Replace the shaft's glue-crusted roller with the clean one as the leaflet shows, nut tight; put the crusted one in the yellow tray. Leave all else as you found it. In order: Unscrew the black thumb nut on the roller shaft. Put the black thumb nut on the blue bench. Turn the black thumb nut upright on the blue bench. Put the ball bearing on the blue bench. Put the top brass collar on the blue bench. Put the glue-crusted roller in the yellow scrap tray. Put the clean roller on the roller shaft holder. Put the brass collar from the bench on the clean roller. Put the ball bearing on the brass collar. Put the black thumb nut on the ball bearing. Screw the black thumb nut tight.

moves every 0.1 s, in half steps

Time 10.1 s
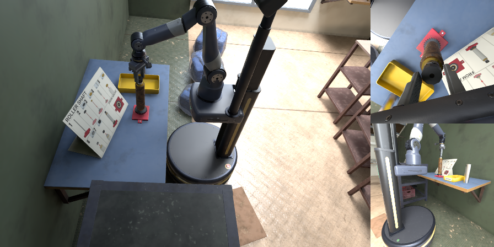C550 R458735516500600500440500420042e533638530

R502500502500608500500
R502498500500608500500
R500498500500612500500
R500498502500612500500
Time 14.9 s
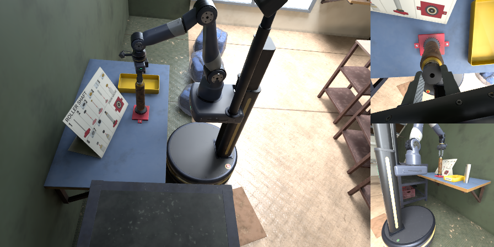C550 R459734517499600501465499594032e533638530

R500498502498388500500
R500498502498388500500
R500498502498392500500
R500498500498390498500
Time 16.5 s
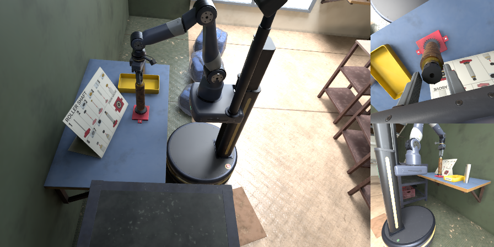C550 R458734516500600499485499401042e533638530

hold
R502498502502540500500
R502498500502580500500
R502500500500598500500
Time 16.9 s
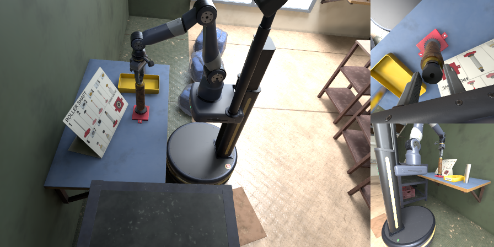C550 R459734516500600500457500410042e533638530

R502500500500606500500
R500498502500610500500
R500498502502610500500
R502500502502610500500
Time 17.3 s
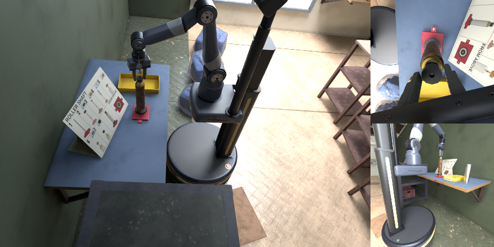C550 R458734517500600500405500470042e533638530

R502500500500610500500
R502498500500608500500
R502498502500610500500
R500500502500610500500
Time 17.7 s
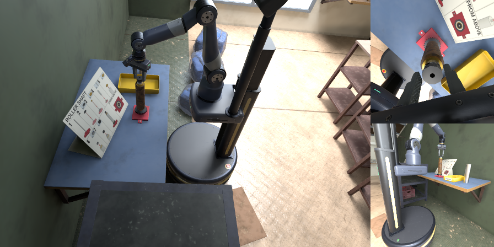C550 R459734516499600500413499550042e533638530

R500500502500612500500
R502500500500610500500
R502498500500608500500
R502498502500610500500
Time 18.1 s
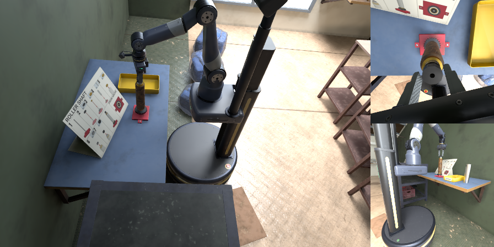C550 R459734516499600500480500598042e533638530

R502500502500608500500
R502500500500610500500
R500498500500608498500
R500498502500610498500
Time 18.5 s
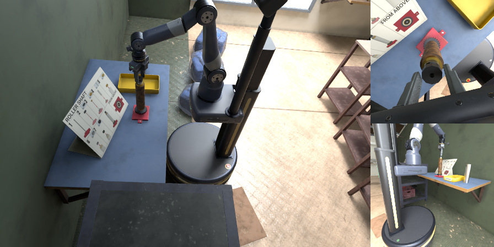C550 R459734516500600500558499581042e533638530

R500500502502612500500
R502500500502610500500
R502500500500610500500
R502498502500610500500
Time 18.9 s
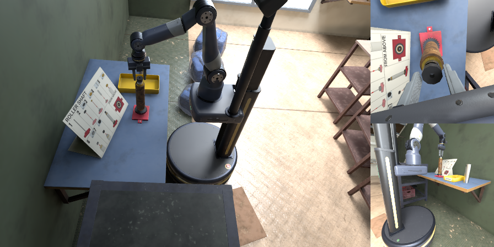C550 R459734516501600500599499511042e532638530

R502498502502612500500
R500498500502608500500
R500500500500608502500
R502500500500590502500
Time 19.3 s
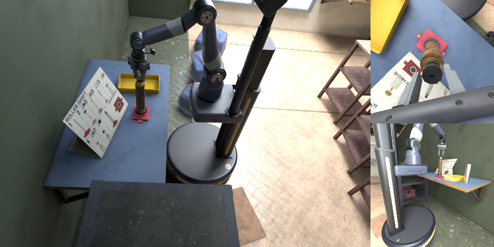C550 R458734516500600500575499434042e533638530

R502498502500570500500
R500498502500538500500
hold
R502500500500502500500
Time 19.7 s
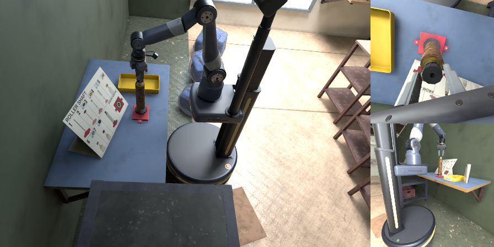C550 R458734517500600499549499413042e533638530

R502500500500500500460
R502500500500500500460
R502498502500500500460
hold
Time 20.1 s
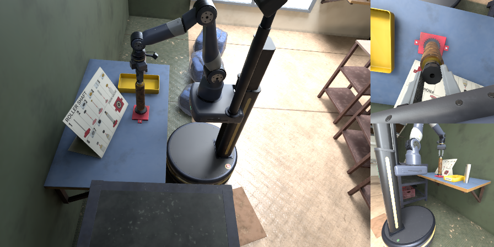C550 R459734516500600500549499413033e533638530

R502498500500492500500
R502498500500460500500
R502498500500424500500
R502498500500404500500
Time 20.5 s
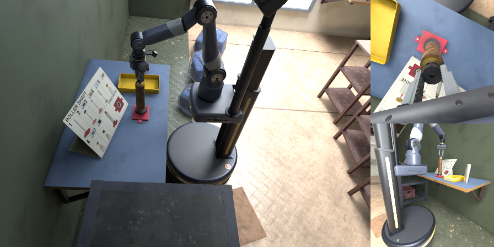C550 R459734516500600500573500431032e533638530

R502498500498396500500
R502498500498392500500
R502498500500390500500
R502498500498388500500
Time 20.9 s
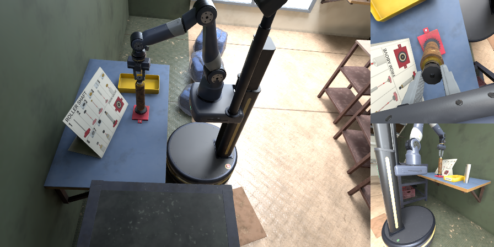C550 R459734517500600501600500505032e533638530

R502498502498390500500
R502498502498390500500
R502498500498390500500
R502498500498388500500
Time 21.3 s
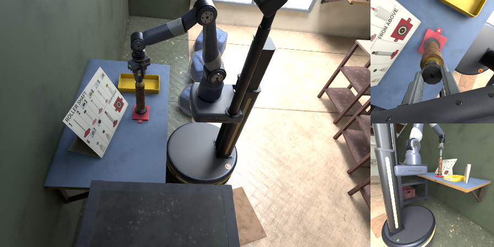C550 R458734517500600501563500578032e533638530

R502498500498390498500
R502498500498388498500
R502498502498388500500
R502498502498390498500
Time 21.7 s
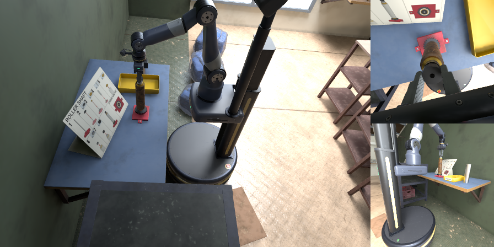C550 R458734516499600501484499599032e533638530

R502498502498390498500
R502498500498390500500
R502498500498390500500
R502498500498390500500
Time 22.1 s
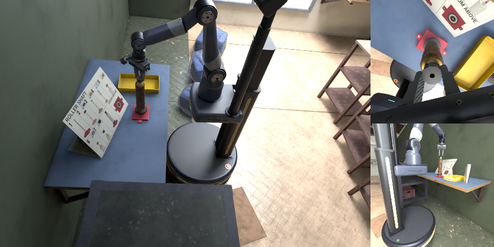C550 R458734516499600501416499554032e533638530

R502498500498390500500
R502498500498392498500
R502498500498392498500
R502498500498388498500
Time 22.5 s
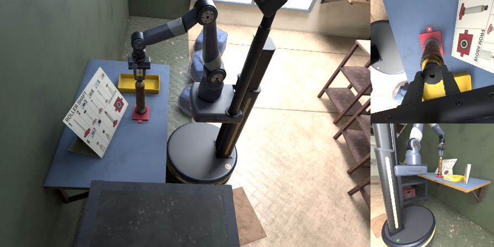C550 R459734516499600500401499485032e533638530

R502498500498390498500
R502498500498390498500
R502498500498394498500
R502498500500410500500
